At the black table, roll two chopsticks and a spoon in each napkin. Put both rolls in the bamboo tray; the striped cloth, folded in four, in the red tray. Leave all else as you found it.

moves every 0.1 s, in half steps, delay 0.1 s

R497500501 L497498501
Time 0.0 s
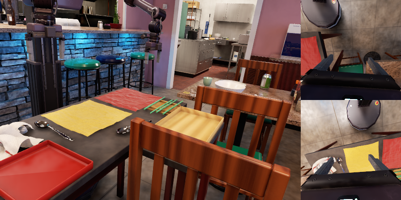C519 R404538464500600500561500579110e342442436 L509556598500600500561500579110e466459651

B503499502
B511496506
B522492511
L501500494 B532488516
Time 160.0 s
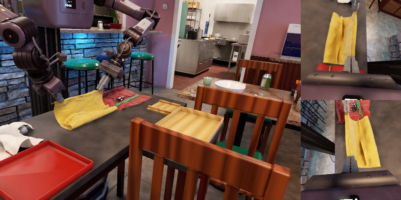C519 R424571442513580559584523450002e354471406 L450572485455580461416477549002e500491581

R526490488505500512500 L526490488508500511500
R524490487505500512500 L526490488508500511500
R524492487507500512500 L524492487505500512500
R527494486507500512500 L526496488505500512500
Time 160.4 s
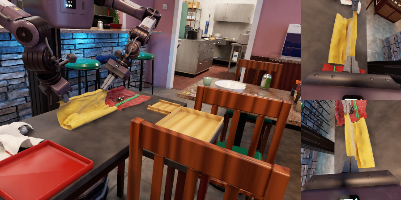C519 R430569438506577563581533452002e364471404 L456569482447578465419466547002e501489576

R527498486505500512500e563500498 L526500488506500510500
R527502486505498512500 L527502486506500510500
R527506486505498512500 L527504486505500512500
R524506487504500511500 L526506488506500510500
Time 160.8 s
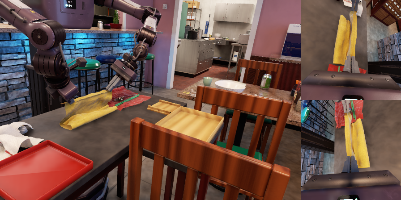C519 R437569435499574567578543454002e377472404 L462569478441574469422457546002e501489571

R523508489505500509500 L526508488506500510500
R521510488505500509500 L524510487505500509500
R523514489505500509500 L523514489505500507500
R523516489504500506500 L522516491505500507500
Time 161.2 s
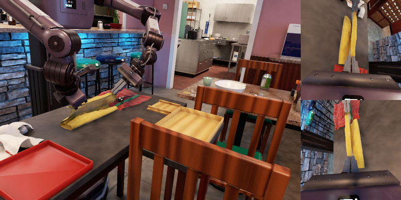C519 R443571431492570571574552456002e393475407 L468572474434570472426448543002e500489560

R521518490504500506500 L522518491504500506500
R518518491504500506500 L521520490502500505500
R518520491 L520522492503500504500
R517524493499500502500 L517524493
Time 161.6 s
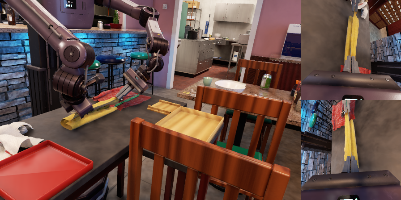C519 R447575428489568573571556458002e403478411 L473576472431568474429444542002e498490554

R513524495 L513524495
R511520496 L510522498
R505514498 L507514499500500500500
R501506503 L502506501
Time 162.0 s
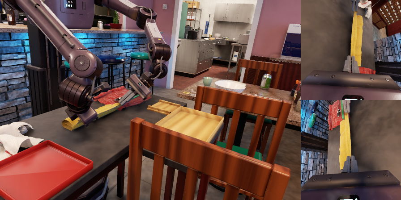C519 R451580426489568573571557458002e411482416 L476581470431568475429443541002e494491547

R498500504
hold
hold
hold
hold
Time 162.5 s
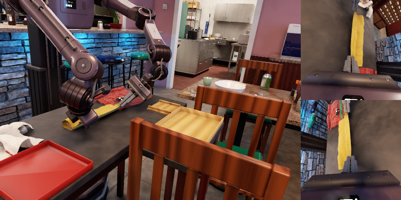C519 R452582426489568573571557458002e412483417 L477582470431568475429443541002e493492545

hold
R496496504
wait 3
R498498504 L500500504
R498500504 L501500503
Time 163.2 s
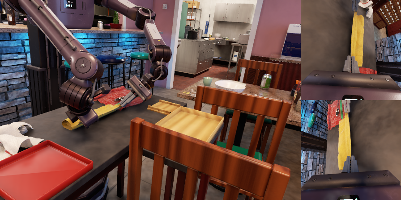C519 R451581426489568573571557458002e412483417 L477582469431568475429443541002e493492545

R501504503499500497500 L504502500499500497500
R504506500497500496500 L508504497497500496500
R505508498498500495500 L511506496496500496500
R504508500496500494500 L511506496496502494500
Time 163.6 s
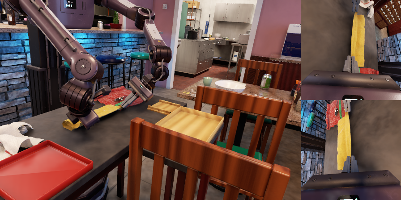C519 R453583425490569572572555457002e412484417 L479583468432568474428444542002e493492544

R504510500495500493500 L511508496495502491500
R504512500493498492500 L511510496495500491500
R504512500493498492500 L508510497495500491500
R503508499495500493500 L507510499496500489500
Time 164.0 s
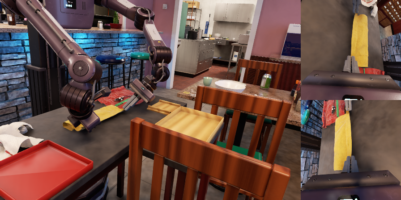C519 R454586425493572569575549456002e411485417 L481586467436571472425450544002e492492543

R501504503496500496500 L504506502
L501502503499500497500
hold
hold
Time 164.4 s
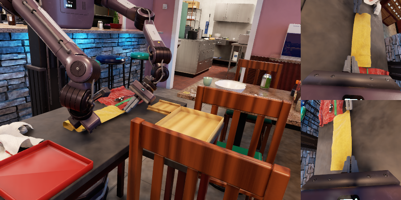C519 R455587424495574567577546455002e409485415 L482587466439574471423454545002e492492544

R498498504
hold
hold
hold
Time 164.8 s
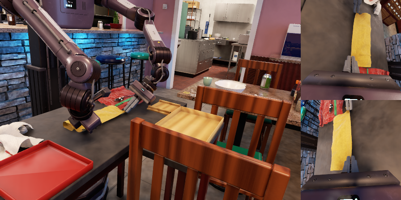C519 R455587424495574567577546455002e409485416 L482587466439574471423454545002e492492544

hold
hold
hold
R496498503500500500519 L498498504500500500519
hold
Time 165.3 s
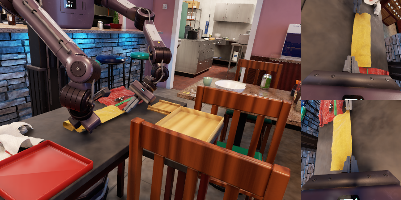C519 R455587424495574567577546455002e409485416 L482587466439574471423454545002e492492544

hold
R498496504
hold
hold
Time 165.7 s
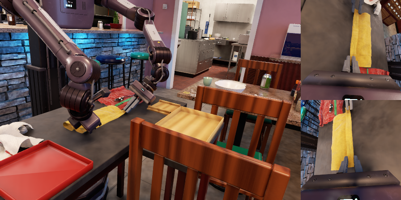C519 R455587424495574568577546455021e409485416 L482587466439574471423454545012e492492543

hold
hold
R501496503499500497500 L501496503499500497500
R505492503497500496500 L504492502497500496500
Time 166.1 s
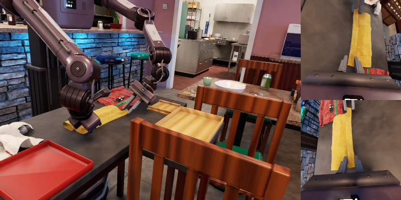C519 R455587424495574568577546455021e409485416 L482587466439574471423454545021e492492543

R513482502495502493500 L511482501495500493500
R519470503493502488500 L517472502492500489500
R521462508490500484500 L520464510491500487500
R520460519490500484500 L518462518492500485500
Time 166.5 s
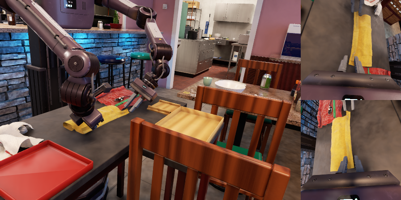C519 R458584424500576565579540453021e404482412 L485584466443576468421460547021e495490548

R519466534491500487500 L517466529492500485500
R520478546492500489500 L514476538493500488500
R519486552494500490500 L515484547493500492500
R517490555495500493500 L515490552495500493500
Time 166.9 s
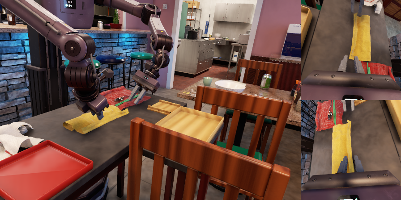C519 R463577430508580559582528451021e395478408 L489577471452580464417472549021e501486561

R516492557495500493500 L514492554495500493500
R516492557495500493500 L514492554495500493500
R516490557495498493500 L514492554495500493500
R516490557493498492500 L514492554495500493500
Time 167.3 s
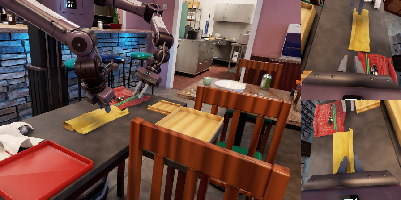C519 R467576442513582556584521450021e392479407 L493575482456581460416479550021e503483575

R516494557493500492500 L514492554495500493500
R515496556495500493500 L514494554495500493500
R515498556496500494500 L511500555495500493500
R513500555496500494500 L509504554496500494500
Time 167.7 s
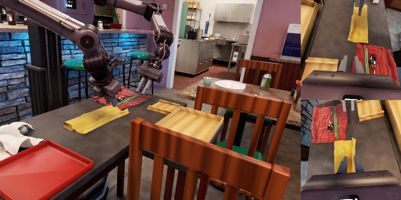C519 R471574454517584552585514450021e393480408 L496574494461581457415486550021e502481588

R510504556496500494500 L509506554496500494500
R509504558496500494500 L510508552496500494500
R510504556496500494500 L510510552496500494500
R510506556497500492500 L510508552496500494500
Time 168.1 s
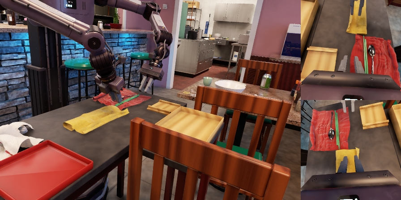C519 R474575467520585549586509449021e396483409 L499575505465582454414492550021e500479599

R510506556497500492500 L509508554496500494500
R510506556495500493500 L510510552496500494500
R508510555496500494500 L509514549496500494500
R506514550498500495500 L507520544496500494500
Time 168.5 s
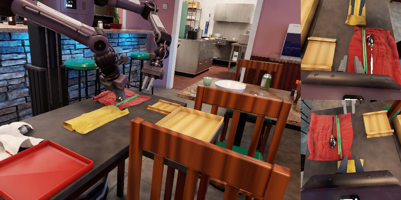C519 R477577479525585547586502449021e400487412 L502578517469582452414497551021e496478608

R506520538 L506524534
R502526528498500499500 L504524524
R501520516 L500518513
R499510506 L497510505
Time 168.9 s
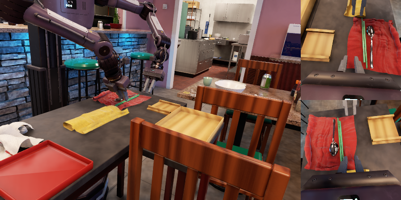C519 R478581488527585545586500449021e405491416 L504583525471582450414501551021e494479612

R497504501
hold
hold
hold
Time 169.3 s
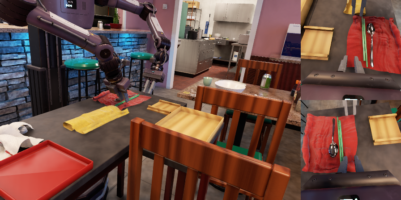C519 R478583489527585545586500449021e405492416 L504584526471582450414500551021e494479612

hold
hold
R498500495 L497498496
hold
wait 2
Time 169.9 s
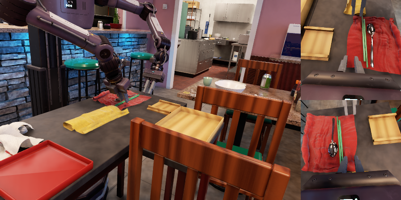C519 R479583489527585545586500449021e405492416 L504584525471582450414500551021e494479612

R496500498501500498504 L498498499500500500504
R496502500 L498500499
R496506500 L497504501
R498508499 L496506500
R498512499503500499500 L496510498497500501500
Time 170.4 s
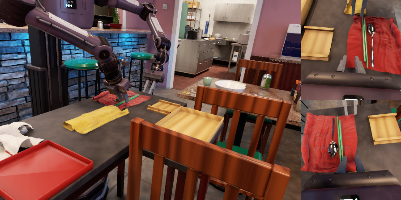C519 R478584489527585546586499449025e405492416 L504585525471582450414500551025e494480612

R496514500 L498512499
R496514500503500499500 L497512501499500502500
R497512501504500497500 L497510501497500501500
R496512500 L497510501497500501500
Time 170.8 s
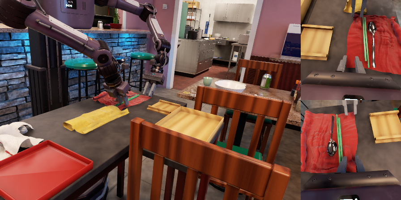C519 R478587489528584547586500449025e404494417 L504588525470581449414500551025e494481611

R496510498 L498508499
R498506499501502498500 L498504499
R498504499
hold
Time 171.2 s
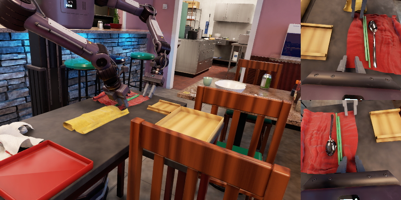C519 R478590489529583548586499449025e404495417 L504590525470580448414500551025e494482610

hold
L497500501
R498500499 L498502499
R498502499 L498504499
L498504499
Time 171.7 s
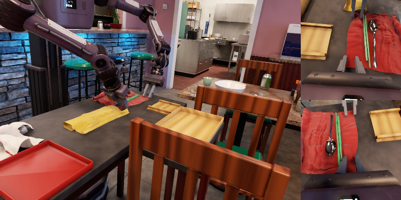C519 R478590489529583548586499449025e404496417 L504590525470580448414500551025e494482610

R497504501 L497506501500500500500
hold
hold
hold
R498504499500500500494 L497506501500500500494
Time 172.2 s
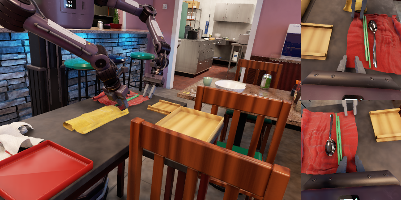C519 R478590489529583548586499449025e404496417 L504590525470580448414500551025e494483610

hold
L497504501
hold
R496502498499500502494
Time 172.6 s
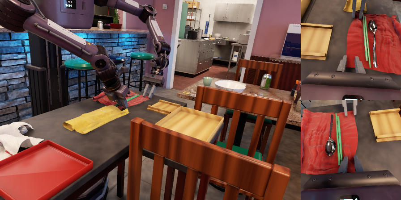C519 R478590489529582548586500449019e404496417 L504590525469579448414500551024e494483610

L497506501503500499494
R498504499498500499496
L497504501500500500496
R496504500500500500497 L497504501500500500500
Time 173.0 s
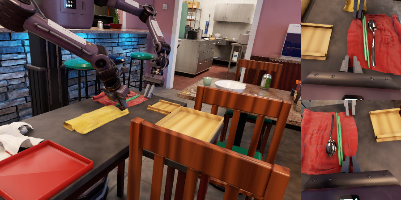C519 R478590489529583548586499449008e404496417 L504590525469579448414500551009e494483610

L497506501503500499497
R498504499499500502497
L497504501500500500497
L497504501500500500500
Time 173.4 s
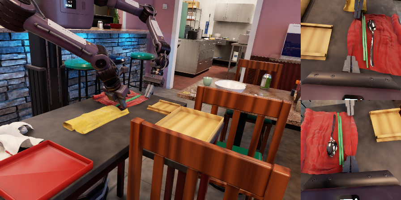C519 R478590489529583548586500449002e404496417 L504590525469580448414500551002e494483610

R496502498500500500504 L497506501
hold
R497504501
L497504501503500499504
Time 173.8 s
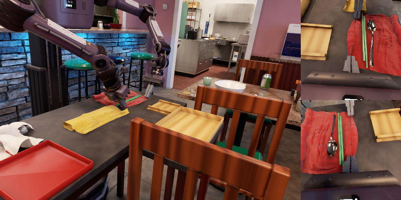C519 R478590489529582549586500449002e404496417 L504590525469579448414500551002e494483610

hold
hold
L499506502500500500500
hold
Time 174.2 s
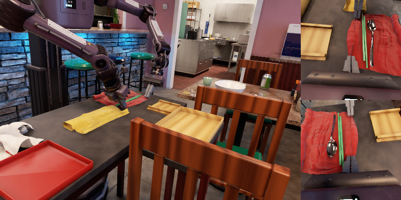C519 R478590489529582549586500449002e404496417 L504590525469580448414500551002e494483610

L497504501
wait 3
R496502498 L497502501
R496498500 L496496503503500499500
R496494500497498501500 L496490503
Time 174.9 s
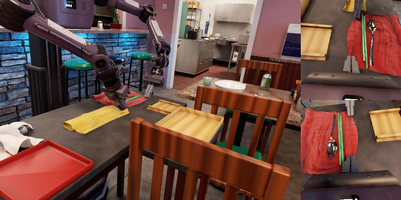C519 R478590489529582549586500449002e404496417 L503590525469580448414500551002e494483610

R496490500 L494486504504498497500
R495488502496500498500 L491484505503498495500
R492486503496500496500 L489484504499500493500
R489486504496500494500 L491484505498500490500
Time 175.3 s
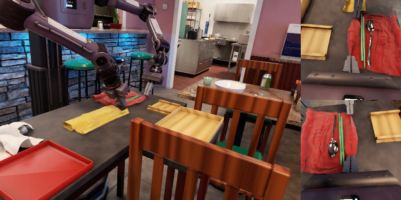C519 R478588489529583547586498449002e404495417 L502587526472581449414502550002e493481612

R492488503495500493500 L491486505498500490500
R492490503493500492500 L489488504496500489500
R490490502494500490500 L489490504497500487500
R489492504494500490500 L488490505497500487500
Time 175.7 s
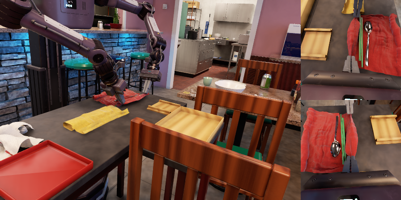C519 R476586490534584543586491450002e402494416 L501585527478582447414510550002e491479616

R488494505493500492500 L486490506496500489500
R488494505494500490500 L485492508496498489500
R488494505494500490500 L485494508497498487500
R488496505494500490500 L486494506497500487500
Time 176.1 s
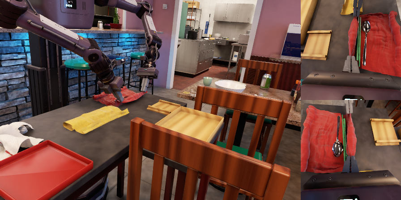C519 R474584491540583539585482450002e399494414 L498583529486582445415518549002e488477621

R487496505492500489500 L487494505495500488500
R487496503492500489500 L486494506495500488500
R488494505494500490500 L485496508496500489500
R488496505493502492500 L485498508498498490500
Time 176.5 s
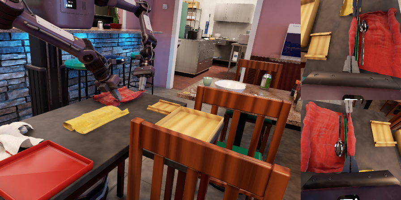C519 R472583492546582534583473452002e397495414 L495582530493582443417527549002e485476625

R487500505493502492500 L486500506498498490500
R487500505495500493500 L486502506496500489500
R488500505495500493500 L485502508496500489500
R488500505493500492500 L485502508497498492500
